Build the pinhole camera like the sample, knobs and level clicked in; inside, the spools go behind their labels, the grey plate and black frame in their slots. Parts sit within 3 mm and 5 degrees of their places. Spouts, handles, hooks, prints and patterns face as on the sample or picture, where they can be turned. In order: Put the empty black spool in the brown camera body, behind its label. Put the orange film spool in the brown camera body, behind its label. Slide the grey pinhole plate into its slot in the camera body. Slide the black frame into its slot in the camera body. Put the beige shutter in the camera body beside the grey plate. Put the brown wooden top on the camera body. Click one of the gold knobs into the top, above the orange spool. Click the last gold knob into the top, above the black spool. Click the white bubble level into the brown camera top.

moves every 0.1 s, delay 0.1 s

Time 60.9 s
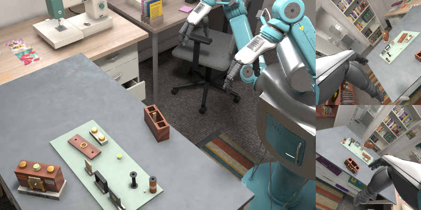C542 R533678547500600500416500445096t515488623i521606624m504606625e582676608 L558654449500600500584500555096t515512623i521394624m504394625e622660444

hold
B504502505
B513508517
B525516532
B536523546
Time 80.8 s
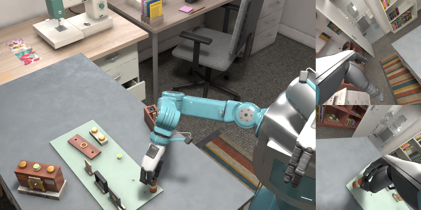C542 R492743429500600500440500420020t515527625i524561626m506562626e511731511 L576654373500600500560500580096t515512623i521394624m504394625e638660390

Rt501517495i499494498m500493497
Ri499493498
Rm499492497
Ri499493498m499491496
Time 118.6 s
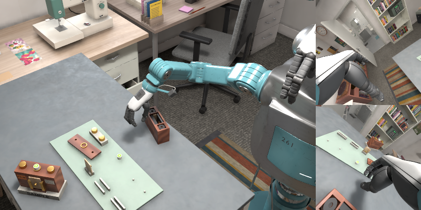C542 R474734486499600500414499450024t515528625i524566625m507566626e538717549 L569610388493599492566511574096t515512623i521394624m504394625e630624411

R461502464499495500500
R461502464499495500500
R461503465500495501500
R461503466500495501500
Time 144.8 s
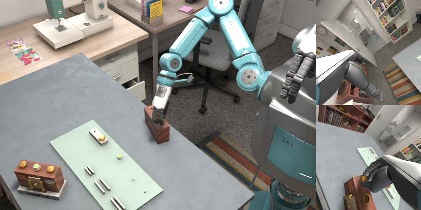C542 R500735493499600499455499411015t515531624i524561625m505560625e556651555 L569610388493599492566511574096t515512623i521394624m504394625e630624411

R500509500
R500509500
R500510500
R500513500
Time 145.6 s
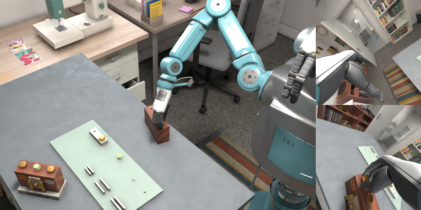C542 R500738492498600498455498411015t515530624i524560625m505559624e554652555 L570610388492599492566511574096t515512623i521394624m504394625e630624411

hold
R500505501t502522493i498490497m500491496
R501498501t501507498i499496499m500497499
R500497501t500499500i500500499m500500499
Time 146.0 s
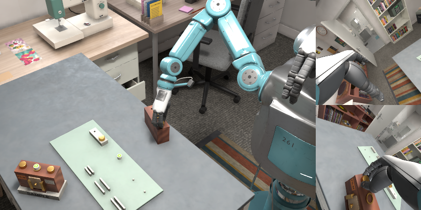C542 R500738492498600499455498411015t515530624i524561625m505560625e554652555 L569610388493599492566511574096t515512623i521394624m504394625e630624411

R500495501t500498500i500501500m500501500
R499489500t500498500i500501500m500501500
R495484499t500498500i500502500m500502500
R478489498t500495500i500506500m500507500
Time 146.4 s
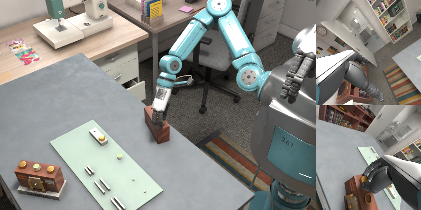C542 R499735493499600499455499411019t515528624i524562625m505561625e556651555 L569610388493599492566511574096t515512623i521394624m504394625e630624411

R459497497t500490500i500512500m501513500e471512494
R448505495t500491500i500512500m501513500e460519490
R446510495m501509501
R447512495
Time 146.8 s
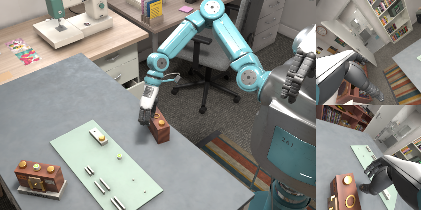C542 R482734491500600499455499410040t515519624i524574625m506574625e541659552 L569610388493599492566511574096t515512623i521394624m504394625e630624411

R446512496501500500500
R445512495
R446512495
R447513495
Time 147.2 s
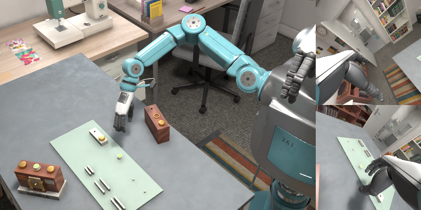C542 R460739488501600500456500410044t515517624i524576625m506576625e526676544 L569610388493599492566511574096t515512623i521394624m504394625e630624411

R450514497
R463514498
R477511498
R489505498
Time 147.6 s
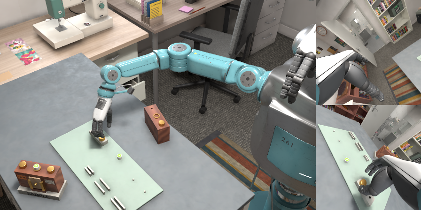C542 R442745487501600499455500411044t515517624i524576625m506576625e516696533 L569610388493599492566511574096t515512623i521394624m504394625e630624411

R496501499501500501500
hold
hold
hold
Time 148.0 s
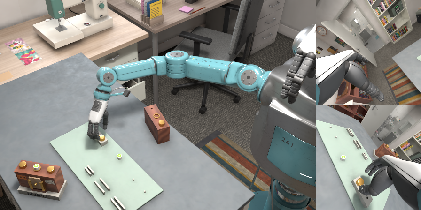C542 R440746487500600500455500411044t515517624i524576625m506576625e515697531 L569610388493599492566511574096t515512623i521394624m504394625e630624411

R500506501t500506500i500495500m501495500
R500513501
R500516500m500495500
R500515500t500504500i500496500m500494500
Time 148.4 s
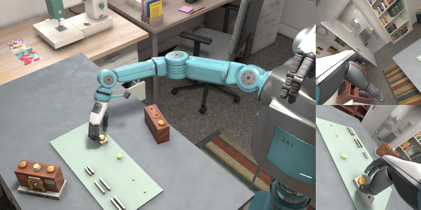C542 R440750487500600500455500411034t515522624i524572625m507571625e516699531 L569610388493599492566511574096t515512623i521394624m504394625e630624411

R500509500t500503500i500496500m500495500
Rt500503500i500496500m500494500
Rt500503500i500496500m500494500
R500500500t500504500i500496500m500494500
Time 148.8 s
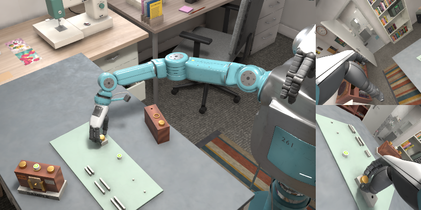C542 R440752487500600500455500411025t516526624i524567625m506565626e516699531 L569610388493599492566511574096t515512623i521394624m504394625e630624411

Ri500496500m500494499
Rt500504500i500496500m500494499
Rt499499500i500496500m500499499
Ri500496500
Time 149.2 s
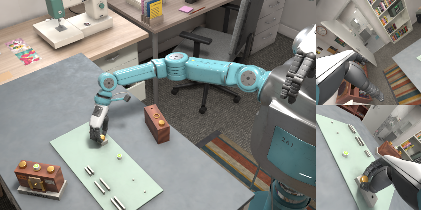C542 R440752487500600500455500411019t516527625i524562625m507561626e516699531 L569610388493599492566511574096t515512623i521394624m504394625e630624411

Ri500495500
Rt500506499i499499500m500497500
Rt502518496i498495498m499492498
Rt503528491i497490496m499488495
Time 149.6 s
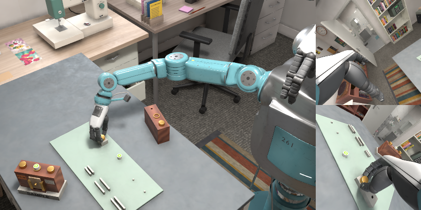C542 R440752487500600500455500411018t515528624i524561626m506560626e516699531 L569610388493599492566511574096t515512623i521394624m504394625e630624411

Ri498488495m499488494
Rt502519494i499490496m500490495
hold
R500496500i498491497
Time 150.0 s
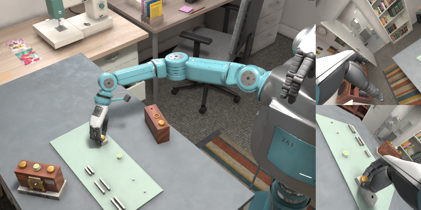C542 R440752487500600500455500411016t516529624i524561625m507560625e516699531 L569610388493599492566511574096t515512623i521394624m504394625e630624411

R500489500t501519494m499491496
R505480504
R516473510
R528472516t501520493i499490496m500490495
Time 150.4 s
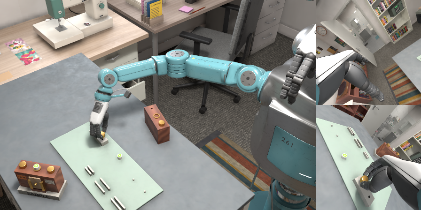C542 R443745489500600500455500411016t516529624i523561625m506560625e518693536 L569610388493599492566511574096t515512623i521394624m504394625e630624411

R538477519
R543483523499500500500t501523492i498488496m500489495
R544486526t501525491m499488494
R544487527t502527490i497487496m499487494e540468523
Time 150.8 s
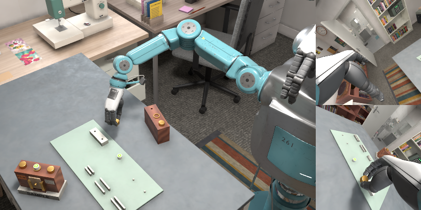C542 R457737497499600500455500411016t516530624i524561625m507560625e527672545 L569610388493599492566511574096t515512623i521394624m504394625e630624411

R545487526499500499500i498487495e542482525
R545487526t502526490e544488524
R545488526e546493523
R542492524
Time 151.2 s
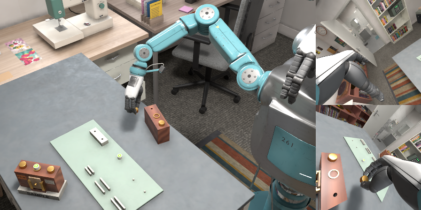C542 R478731509499600499455499411015t516530624i524561625m506560625e549661558 L569610388493599492566511574096t515512623i521394624m504394625e630624411

R536497521499500499500
R526502515e528504511
R514505508t501523492i497489496m499488494e515509508
R505505503t500518494i498491497m499490495e505507504
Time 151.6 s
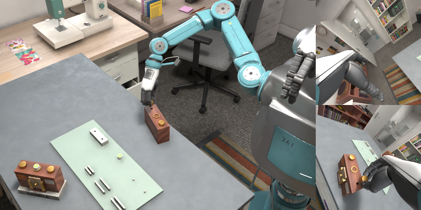C542 R489731516499600498455498411015t516530624i524561625m506560625e562662563 L569610388493599492566511574096t515512623i521394624m504394625e630624411

hold
R500501500
Rt501518494m500491496
hold
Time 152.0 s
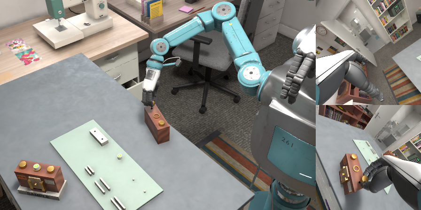C542 R490732516500600498455498411016t515530624i524561625m506560625e562663563 L569610388493599492566511574096t515512623i521394624m504394625e630624411

hold
hold
R500501500501500501500
R500504500
R500507500
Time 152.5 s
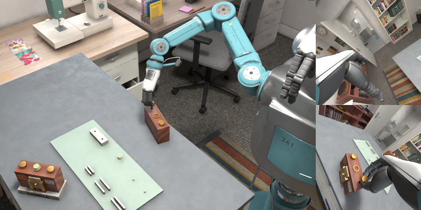C542 R490732516499600499455499411016t515529624i524561625m506560625e562663563 L569610388493599492566511574096t515512623i521394624m504394625e630624411

R500509500
R500509500
R500509500
R500509500
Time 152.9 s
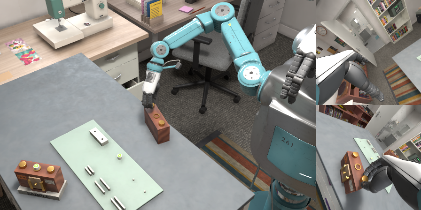C542 R490736516499600499455499411016t515529624i524561625m506560625e561664563 L569610388493599492566511574096t515512623i521394624m504394625e630624411

R500510500
R500510500
R500513500t501521493i498490496m499490495
R500515500t502524492i498489496m499488495
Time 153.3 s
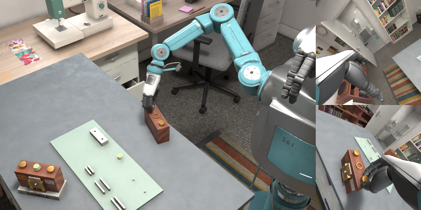C542 R489738516498600499455498411016t515529624i524560625m506560625e560665563 L570610388492599492566511574096t515512623i521394624m504394625e630624411

R500514501t503528490i497488496m499488495
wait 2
Rt503527490i498488496
R500510501t502517495i499493498m500493497
R500502501t500503500i500499500m500499500
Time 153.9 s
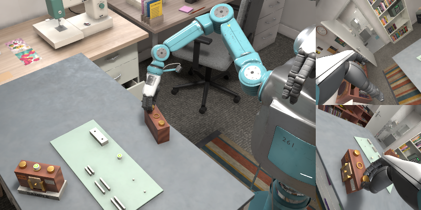C542 R489738516498600499455498411015t515530624i524560625m505559624e560666563 L570610388492599492566511574096t515512623i521394624m504394625e630624411

R500497501t500499500i500501500m500501500
R500496500t500498500i500501500m500501500
R500494500t500498499i500501499m500502499
R500488500t500498500i500502500
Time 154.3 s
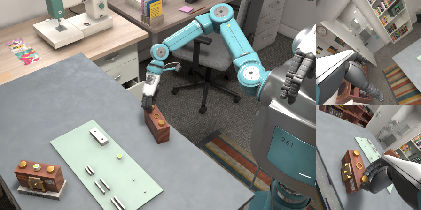C542 R489737516499600499455499411020t515527624i524563625m505561625e561665563 L569610388493599492566511574096t515512623i521394624m504394625e630624411

R498483496t500493500i500508500m500510500
R491480485i500510501m501511501
R484484474e479491490
R478497465
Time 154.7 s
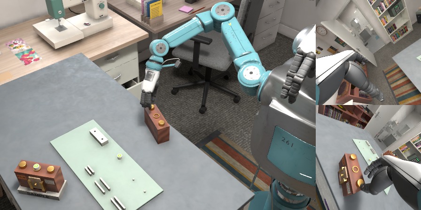C542 R487730512499600499455499411034t515521624i524570625m506570625e557662561 L569610388493599492566511574096t515512623i521394624m504394625e630624411

R475510461i500502500m500502500
R474517460500500500500
R475518460
R475518460500500500500
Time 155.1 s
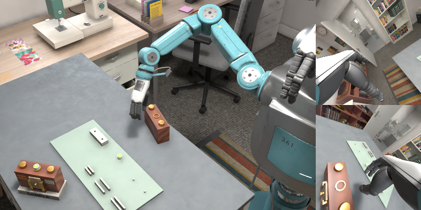C542 R477734496500600500455500411038t514520624i524573625m506573625e541665554 L569610388493599492566511574096t515512623i521394624m504394625e630624411

R475519460
R475520460
R476520461
R477519463
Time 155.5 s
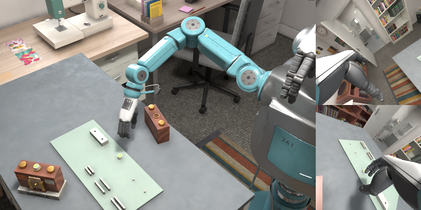C542 R467742479500600500455500411039t514520624i524573625m506573625e526677545 L569610388493599492566511574096t515512623i521394624m504394625e630624411

R480518468
R486515477
R492510487
R496504495
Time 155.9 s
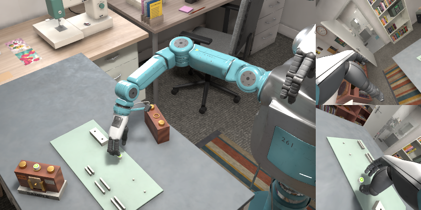C542 R460749467500600500455500411039t514520624i524573625m506573625e519690538 L569610388493599492566511574096t515512623i521394624m504394625e630624411

R499501499
hold
R501500500501500500500
hold
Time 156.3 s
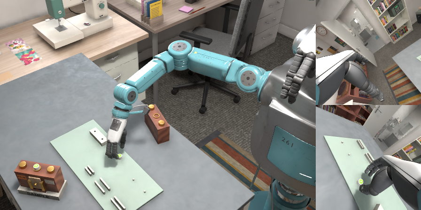C542 R459750466500600500455500411039t514520624i524573625m506573625e519691538 L569610388493599492566511574096t515512623i521394624m504394625e630624411

R500500500
Rt501501500i500498500m500499500
R500505500t501504500i500495500m500496500
R501511500
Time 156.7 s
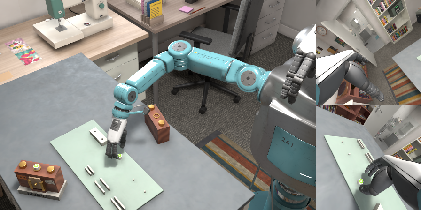C542 R459750466500600500455500411038t515520624i524573625m506573625e519691537 L569610388493599492566511574096t515512623i521394624m504394625e630624411

R501515501i500495500m500496500
R500515501t500503500i500495500m500496500
R500511500t500503500i500495500m500496500
Ri500495500m500496500
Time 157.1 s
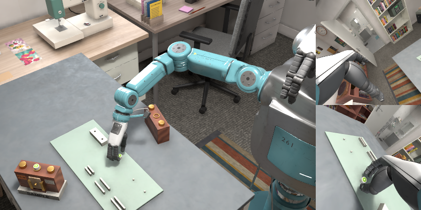C542 R459756466500600500455500411028t515524624i524566625m506568625e518693537 L569610388493599492566511574096t515512623i521394624m504394625e630624411

Rt500503500i500495500m500496500
Rt500503500i500495500m500496500
Ri500495500m500496500
Rt500503500i500495500m500496500
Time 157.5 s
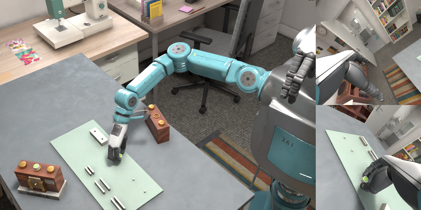C542 R459756466500600500455500411019t516527624i524560625m506563625e518693537 L569610388493599492566511574096t515512623i521394624m504394625e630624411

Rt500503500i500495500m500496500
Rt500504501i500494500m501496501
Rt500499500i500499499m501496500
Ri499500499m500495500
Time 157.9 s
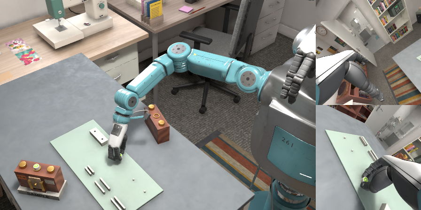C542 R459756466500600500455500411013t515529625i525556626m506558626e518693537 L569610388493599492566511574096t515512623i521394624m504394625e630624411

Rm500494499
Rt501512498i499494499m499497499
Rt501523494i498489497m499494496
Rt501522494
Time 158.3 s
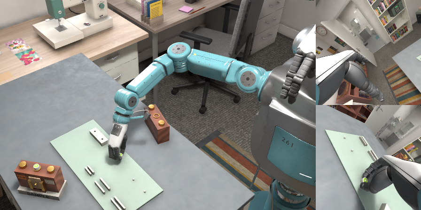C542 R459756466500600500455500411012t516529624i524555625m506556626e518693537 L569610388493599492566511574096t515512623i521394624m504394625e630624411

Rt501522493i497489496m500492495
R500497500t502520493i497488495
R500490500
R504481505499501500500
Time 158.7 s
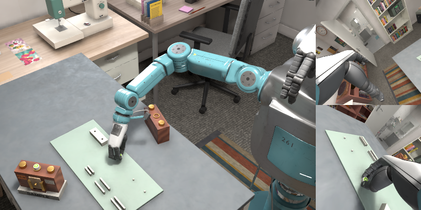C542 R459755466500600501455500411010t515531624i524555626m507557625e519692537 L569610388493599492566511574096t515512623i521394624m504394625e630624411

R516474517499504500500
R527473529499506500500
R533476535499507500500t503523492i497487495m499490495
R535480538499508500500t504526490i497486494m499488494
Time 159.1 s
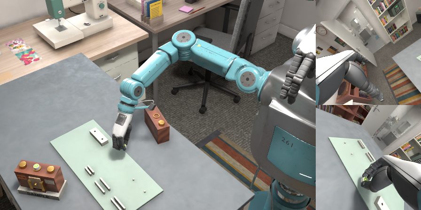C542 R467745475499600499450499414010t515531624i524555626m507557625e528673546 L569610388493599492566511574096t515512623i521394624m504394625e630624411

R536481539499508500500t504528489i496484493m498487494
R537482539499507500500
R537482539500507500500
R535485537500507500500
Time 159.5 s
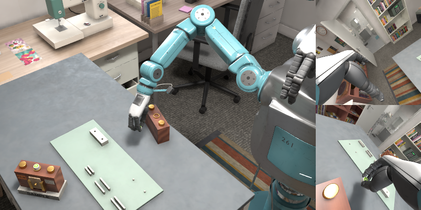C542 R482737491498600498440497420009t515532624i524555626m505556625e548656554 L569610388493599492566511574096t515512623i521394624m504394625e630624411

R531491533499506499500
R524497526499504499500
R514503515
R506505506501501500500e505496499
